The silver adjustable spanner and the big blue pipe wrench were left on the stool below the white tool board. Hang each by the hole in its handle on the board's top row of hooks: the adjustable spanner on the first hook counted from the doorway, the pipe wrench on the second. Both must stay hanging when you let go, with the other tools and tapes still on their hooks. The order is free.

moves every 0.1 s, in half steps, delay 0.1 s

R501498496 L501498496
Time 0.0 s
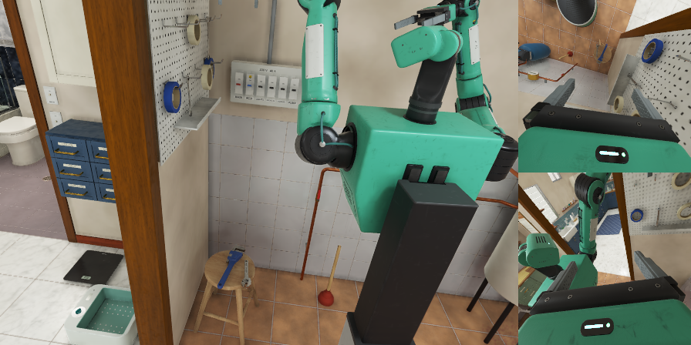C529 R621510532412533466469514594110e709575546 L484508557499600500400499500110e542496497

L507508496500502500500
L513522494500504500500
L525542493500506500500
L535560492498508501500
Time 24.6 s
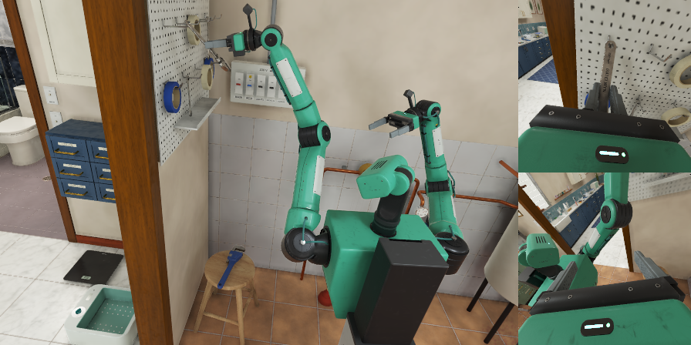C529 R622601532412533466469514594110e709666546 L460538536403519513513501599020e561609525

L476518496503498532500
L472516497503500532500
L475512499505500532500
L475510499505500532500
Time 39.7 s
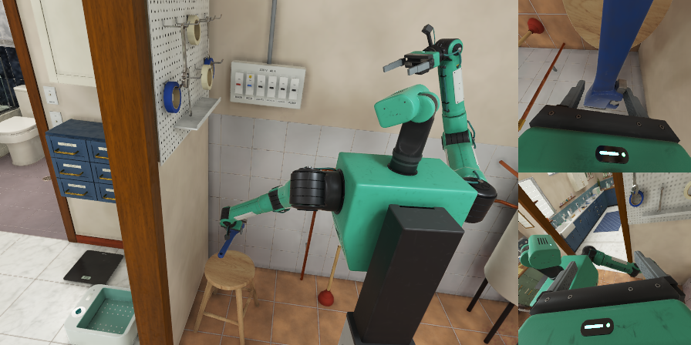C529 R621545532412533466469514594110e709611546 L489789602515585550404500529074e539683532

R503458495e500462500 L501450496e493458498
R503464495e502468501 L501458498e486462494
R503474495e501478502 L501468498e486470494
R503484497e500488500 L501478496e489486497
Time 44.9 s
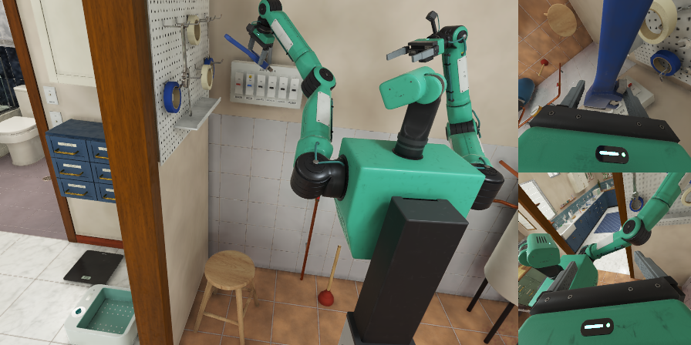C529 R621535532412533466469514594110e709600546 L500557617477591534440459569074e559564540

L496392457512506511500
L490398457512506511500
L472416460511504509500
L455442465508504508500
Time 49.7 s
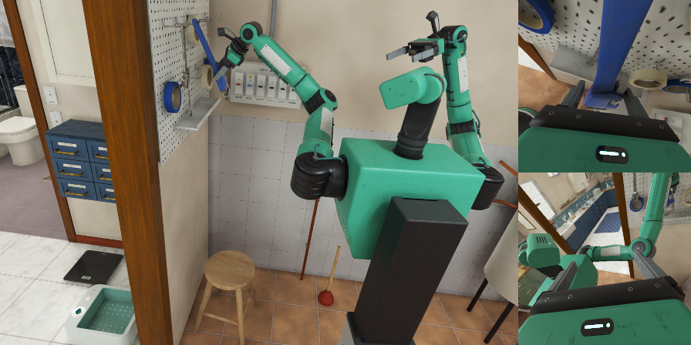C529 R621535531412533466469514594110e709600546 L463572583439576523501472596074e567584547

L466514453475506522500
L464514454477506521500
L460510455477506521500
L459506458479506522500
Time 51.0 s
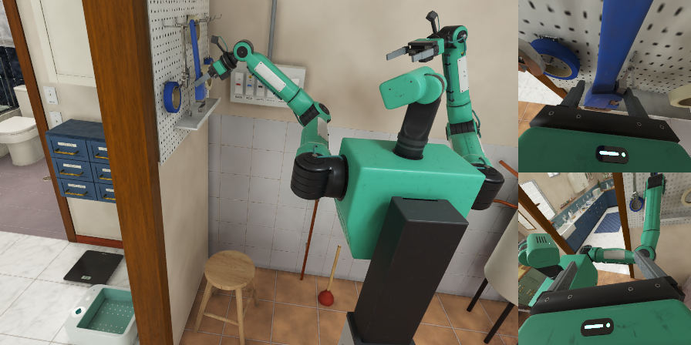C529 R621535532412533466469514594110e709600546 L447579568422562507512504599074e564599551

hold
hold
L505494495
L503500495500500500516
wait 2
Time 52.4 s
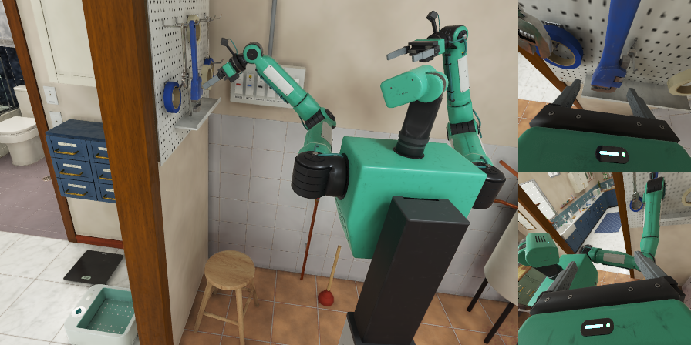C529 R622535531412533466469514594110e709600546 L458580566421561507512504599090e569604550

L566504492e508566498
R497498497 L574504490e509566495
L574504490e505564495
L566504490500500500500e495558495
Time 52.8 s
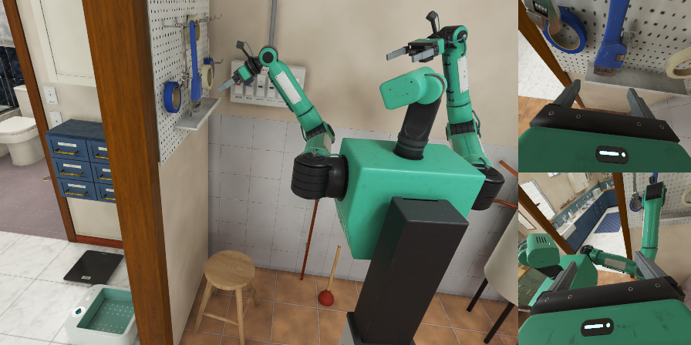C529 R621536532412533466469514594110e709600546 L472581565421561507512503599090e572617549

L547502491e491544496
L531502493e495526497
L513500496e498512499
L503500497
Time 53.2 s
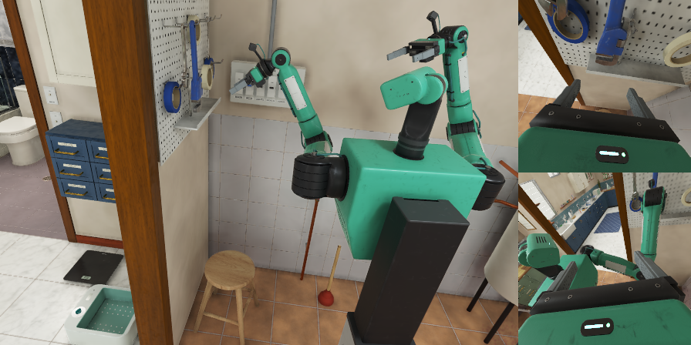C529 R622535532412533466469514594110e709600546 L482582564421561507512504599090e571627549

hold
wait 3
L497500497
L495500497
hold
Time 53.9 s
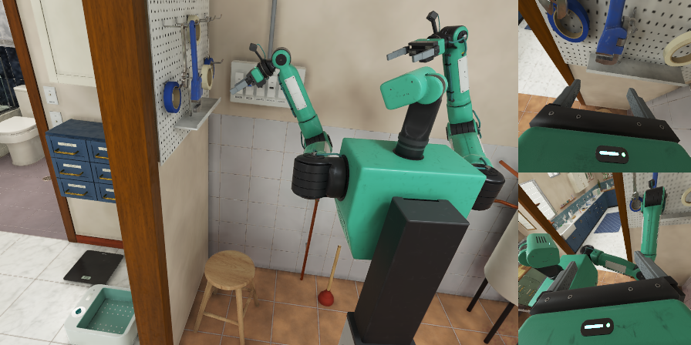C529 R622535532412533466469514594110e709600546 L482582564421561507512504599090e571627549

hold
hold
hold
hold
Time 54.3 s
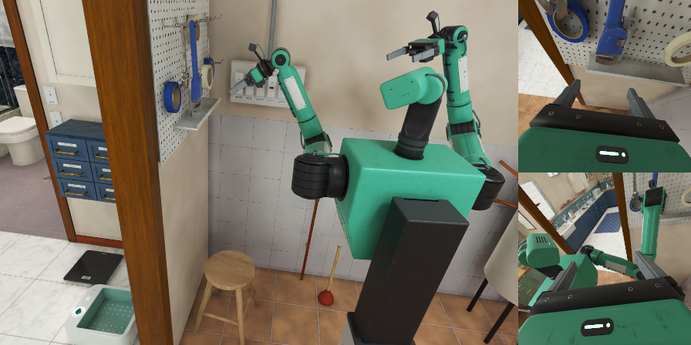C529 R622535532412533466469514594110e709600546 L482582564421561507512504599090e571627549

hold
hold
hold
hold
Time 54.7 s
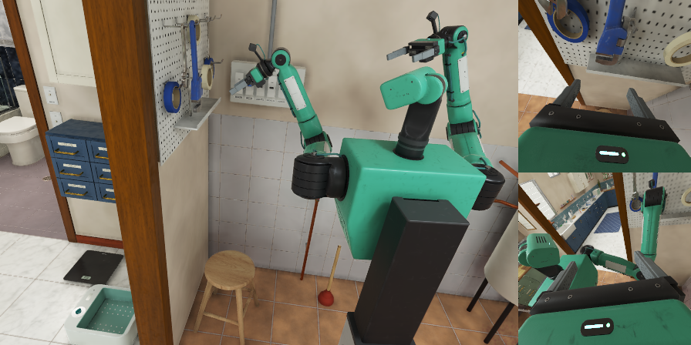C529 R622535532412533466469514594110e709600546 L482582564421561507512504599090e571627549

hold
hold
hold
hold
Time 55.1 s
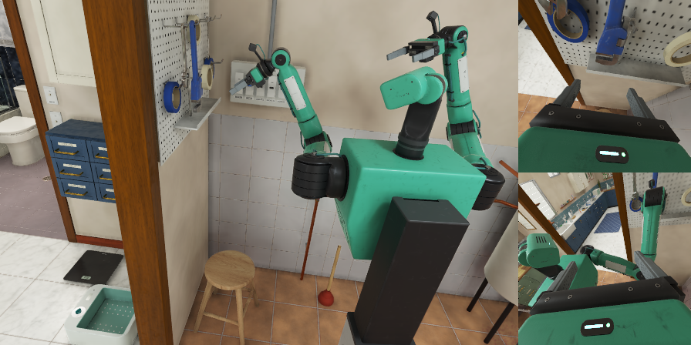C529 R622535532412533466469514594110e709600546 L482582564421561507512504599090e571627549

done
